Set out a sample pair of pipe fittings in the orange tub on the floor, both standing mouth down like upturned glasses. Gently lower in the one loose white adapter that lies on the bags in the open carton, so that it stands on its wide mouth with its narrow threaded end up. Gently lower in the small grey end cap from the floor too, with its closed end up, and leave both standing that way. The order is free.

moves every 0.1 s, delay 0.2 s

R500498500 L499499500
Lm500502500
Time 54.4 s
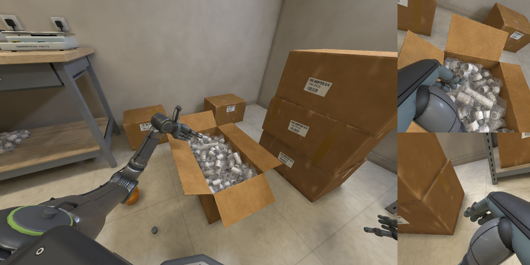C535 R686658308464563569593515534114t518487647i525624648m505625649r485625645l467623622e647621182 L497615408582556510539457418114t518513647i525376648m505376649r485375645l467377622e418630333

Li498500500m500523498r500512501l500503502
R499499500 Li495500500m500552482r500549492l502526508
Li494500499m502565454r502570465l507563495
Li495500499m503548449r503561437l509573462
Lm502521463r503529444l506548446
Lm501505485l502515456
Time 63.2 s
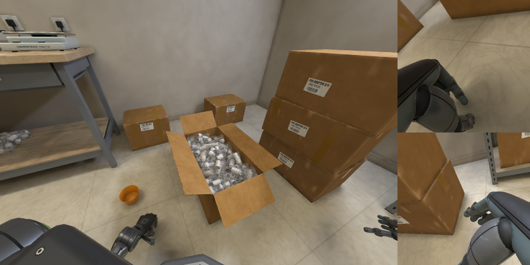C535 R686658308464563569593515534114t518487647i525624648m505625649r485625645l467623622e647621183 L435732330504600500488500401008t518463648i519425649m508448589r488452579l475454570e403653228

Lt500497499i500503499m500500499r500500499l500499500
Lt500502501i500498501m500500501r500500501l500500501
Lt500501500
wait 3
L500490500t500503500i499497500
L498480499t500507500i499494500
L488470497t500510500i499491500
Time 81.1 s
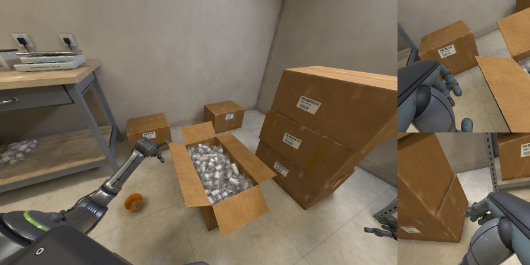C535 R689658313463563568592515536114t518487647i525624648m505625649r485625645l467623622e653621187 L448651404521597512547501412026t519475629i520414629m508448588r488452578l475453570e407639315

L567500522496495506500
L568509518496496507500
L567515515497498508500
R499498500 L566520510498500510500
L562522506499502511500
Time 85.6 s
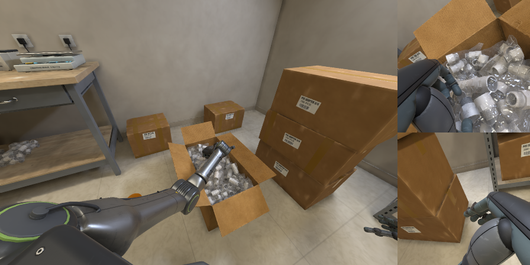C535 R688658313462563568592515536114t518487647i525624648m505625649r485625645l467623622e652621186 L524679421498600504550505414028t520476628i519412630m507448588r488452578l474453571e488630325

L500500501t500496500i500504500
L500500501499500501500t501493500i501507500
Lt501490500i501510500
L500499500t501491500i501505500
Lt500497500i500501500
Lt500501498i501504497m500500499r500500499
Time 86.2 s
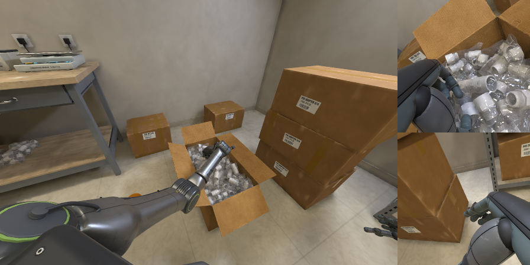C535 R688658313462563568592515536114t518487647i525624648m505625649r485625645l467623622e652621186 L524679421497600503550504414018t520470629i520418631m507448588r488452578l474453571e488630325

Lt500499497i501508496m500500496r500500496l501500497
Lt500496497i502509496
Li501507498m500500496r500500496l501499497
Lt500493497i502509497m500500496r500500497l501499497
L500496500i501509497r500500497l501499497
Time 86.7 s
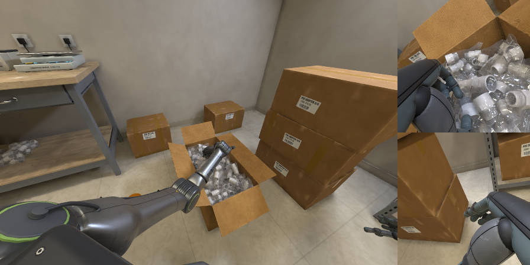C535 R688658313462563568592515536114t518487647i525624648m505625649r485625645l467623622e652621186 L524679421497600503550504414019t521471628i521420629m507448584r488452575l475453568e488629325

L500490500m500500496r500500497
L500483500m500500496r500499497l500500497
L499476500
L495468500501499499500m500500497r500499497l500500497
L488458499502498497500m500499497r499499497l500499498
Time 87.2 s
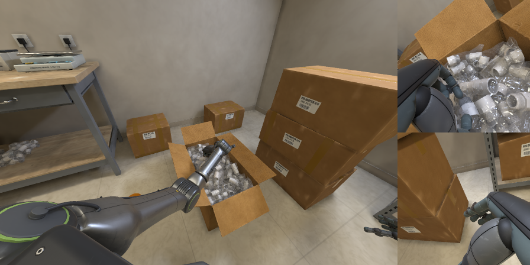C535 R688658313462563568592515536114t518487647i525624648m505625649r485625645l467623622e652621186 L524675421497600503550504414019t521470628i520419630m507448578r489451570l475452563e489629326

L474456497504495495500
L457463493506492491500
L442473488508490489500m500499499r500498499l500499499
L434480482510489488500
L431482476511489489500
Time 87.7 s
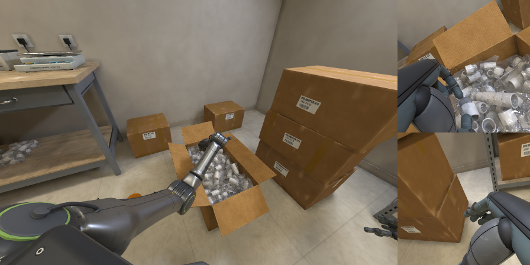C535 R688658313462563568592515537114t518487647i525624648m505625649r485625645l467623622e652621186 L510659419507599512558506419019t521470628i520419630m507447575r488450567l474451561e480635324

L433483470511490489500
L434484466510491490500
L437484462510492491500
L440486458510493492500
L443488453509493493500
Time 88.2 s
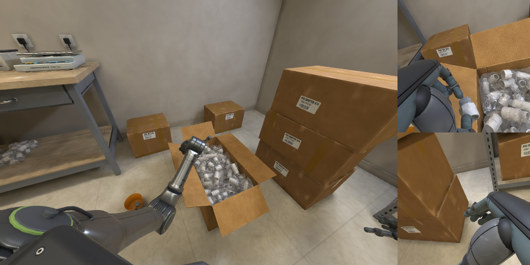C535 R689658313462563568592515537114t518487647i525624648m505625649r485625645l467623622e652621186 L487653408518595527569508428020t521470628i520419630m507446574r488449567l474450561e459650311

L445491450507494494500
L448495447506494494500
L450502445503493495500
L454511445501492496500
L457522448497491497500
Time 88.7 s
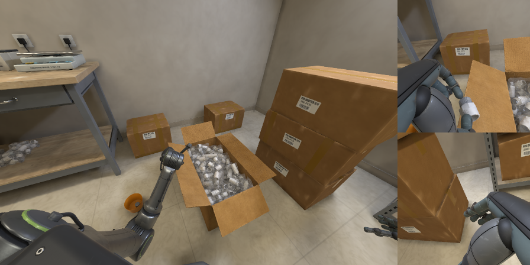C535 R689658313462563568592515537114t518487647i525624648m505625649r485625645l467623622e652621187 L466649388523589540576509435020t521470628i520419630m507446574r488449567l474450561e440659292

L462535454493490498500
L466547461490490499500
L471555467488490500500
L473559471487490501500
L474560474487490501500
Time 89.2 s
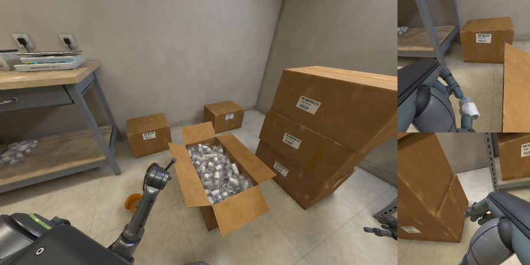C535 R689658313462563568592515536114t518487647i525624648m505625649r485625645l467623622e652621187 L451663370521591535584502445020t521470628i520419630m507446574r488449567l474450561e429662272

L474560474488490501500
L474560474489490502500
L473560472489490502500
L473559472489491502500
L473558470489491502500
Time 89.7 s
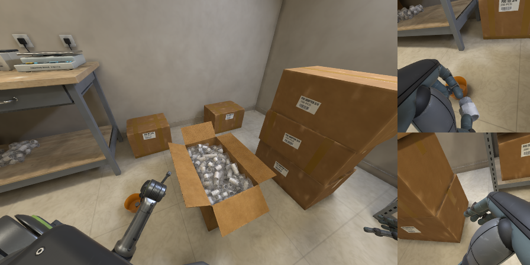C535 R689658313462563568592515536114t518487647i525624648m505625649r485625645l467623622e652621187 L441689358515597521591495458020t521470628i520419630m507446574r488449567l474450561e425663259

L472556468490491503500
L472555466490491503500
L472553464490492503500t499494498i502510496
L472551463491492503500
L472548463492492503500
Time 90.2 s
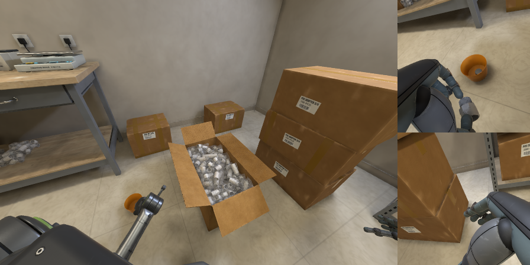C535 R689658313462563568592515536114t518487647i525624648m505625649r485625645l467623622e652621187 L429712344510599508595493471020t521471628i520419630m507446574r488449567l474450561e421662250

L475541466493493502500
L481531473494495502500
L487520481496497501500
L493510490498498501500
hold
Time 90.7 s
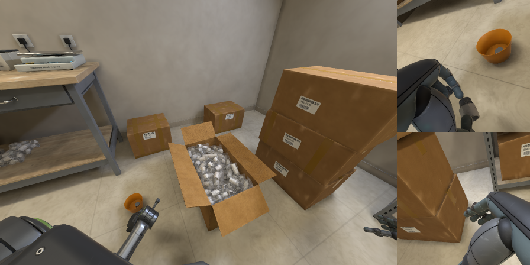C535 R689658313462563568592515536114t518487647i525624648m505625649r485625645l467623622e653621187 L420728331507600499598493480020t520471629i521420630m507446574r488449567l474450561e419661244

hold
hold
L500500500
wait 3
L501501500
hold
hold
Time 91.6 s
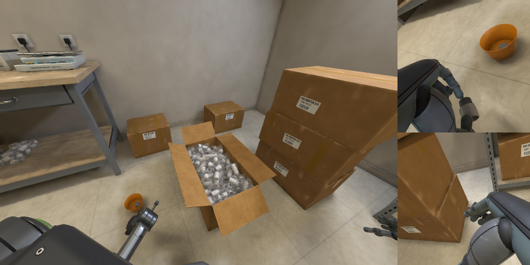C535 R689658313462563568592515536114t518487647i525624648m505625649r485625645l467623622e652621187 L419730330506600498598494481020t520471629i521420630m507446574r488449567l474450561e419661243

hold
hold
R500502499e500503500 L499503500e499503501
R500509499e500510500 L499510500e499510501
R500518500e500519500 L499519500e500519501
R499526500e499527501 L500527500e501525501
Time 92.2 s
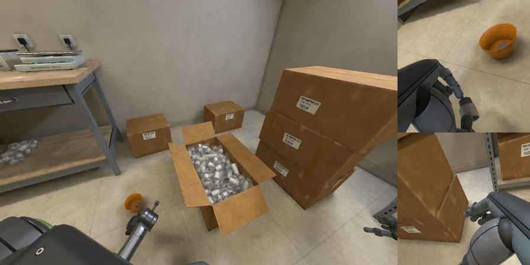C535 R689659313462563568592515536114t518487647i525624648m505625649r485625645l467623622e652622187 L420731330506600498598494481020t520471629i521420630m507446574r488449567l474450561e419661244

R499531500e497531502 L500532500e501528501
R499530500e498530501 L500531500e501528501
R500529500e499529501 L500530500e501528501
R500527500e499528501 L500529500e500528501
R500525500e500527500 L500527500e500527501
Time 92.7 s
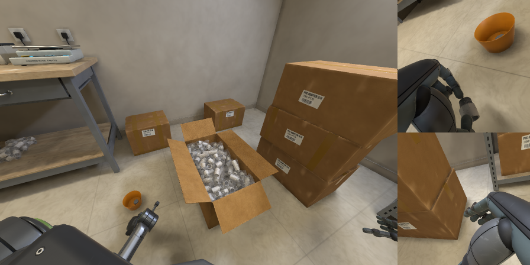C535 R684661307464563569593515534114t518487647i525624648m505625649r485625645l467623622e643624182 L415733330506600498597494479020t520471629i521420630m507446574r488449567l474450561e413662244

R499525500e500527500 L500526500e500527501
R499524499e500527500 L500525500e500527501
R499523499e501526499 L500524500e499527500
R500517499e503521499 L500519500e498525500
R500509500
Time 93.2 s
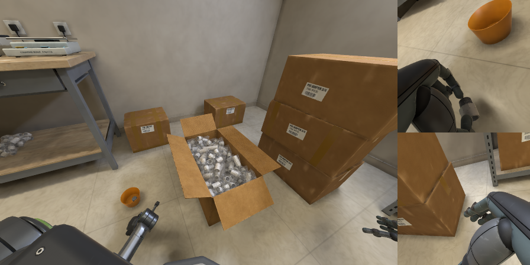C535 R686661310463563569592515535114t518487647i525624648m505625649r485625645l467623622e647624184 L417733330506600498598494480020t520471629i521420630m507446574r488449567l474450561e416662244

hold
hold
hold
hold
L500501500
L500502500
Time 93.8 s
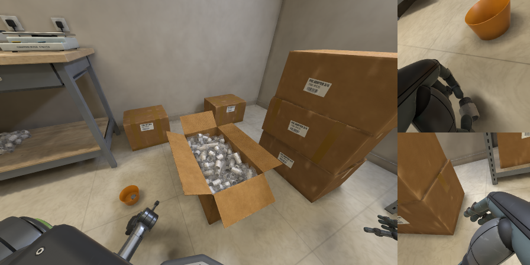C535 R686658308464563569593515534114t518487647i525624648m505625649r485625645l467623622e647621183 L417730330506600498598494479020t520471629i521420630m507446574r488449567l474450561e415660244

L500504500
L500504500
L500505500
L500504500
L500505500
L500504500
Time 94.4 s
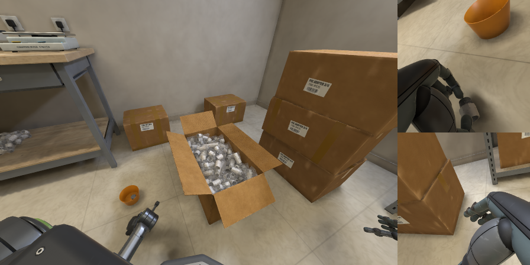C535 R686658308464563569593515534114t518487647i525624648m505625649r485625645l467623622e647621183 L417731330506600498598494479020t520471629i521420630m507446574r488449567l474450561e416660244

L500504500
L500504500
L500500500
hold
hold
hold
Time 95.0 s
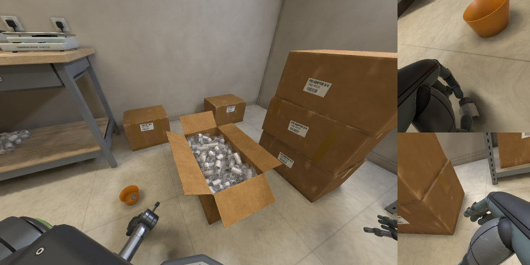C535 R685663303464563569593515534114t518487647i525624648m505625649r485625645l467623622e644626178 L416737327506600498597494478020t520471629i521420630m507446574r488449567l474450561e414665241

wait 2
Lt501495498i501506498
Lt500499500i500501500
Lt500501500i500499500
hold
Lt500502500i500498500
Lt499503500i499496500m500501505r500501502l500501502
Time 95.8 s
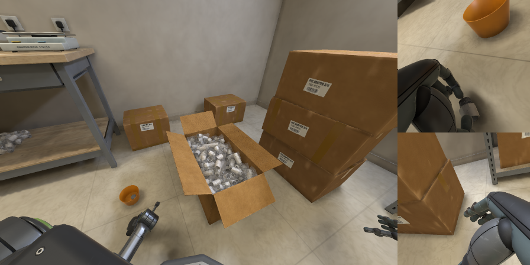C535 R686658308464563569593515534114t518487647i525624648m505625649r485625645l467623622e647621183 L417732330506600498598494479021t520471629i521419630m507446574r488449567l474450561e416661244

Lt499505500i499494500m500502508r500500504l501503504
Lt499503499m500502509r500501504l500501505
Lm500500507r500504505l500501503
Lm500500506r500503505l500500502
Lr500502504l500500502
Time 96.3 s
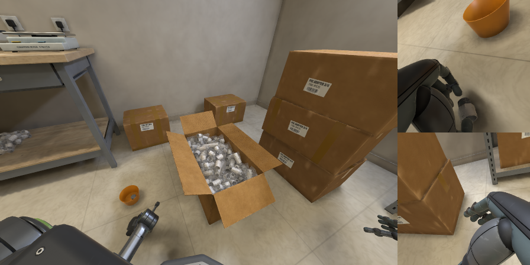C535 R686658308464563569593515534114t518487647i525624648m505625649r485625645l467623622e647621183 L417732330506600498598494479027t519476628i520413630m507449584r488451572l474452565e416661244

Ll501500502
L500498500m500500501r500500503l501500502
L500492500l501500502
L500485500l500500502
L500479500r500499502l500500502
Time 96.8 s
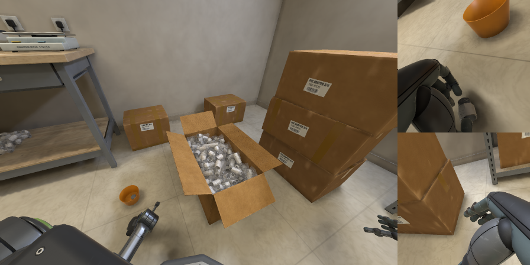C535 R686658308464563569593515534114t518487647i525624648m505625649r485625645l467623622e647621183 L418732330506600498598494479027t519476628i520413630m507448588r488453577l475453568e416661244

L499476500
L499474500l500501501
L500475500
L500483500l501501501
L500491500
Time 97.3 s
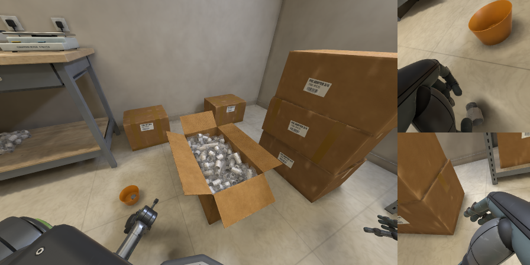C535 R686658308464563569593515534114t518487647i525624648m505625649r485625645l467623622e647621183 L417722330506600499598494479027t519476628i520413630m507448588r488452579l474453570e413660244

hold
hold
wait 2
Lt501503507i499494508
Lt501514517i497482517
Lt502527519i498470517
